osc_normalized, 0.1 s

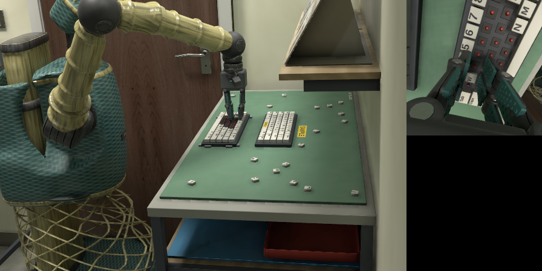R 643 -143 49, 0 0 -100, -100 9 0, 22. Base. Camera 804 -1936 600, -14 93 -33, 99 13 -7

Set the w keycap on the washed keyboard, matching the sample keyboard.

[-0.004, 0.001, 0.014, 0.000, 0.000, 0.000, 0.45, 0.000, 0.000, 0.000]
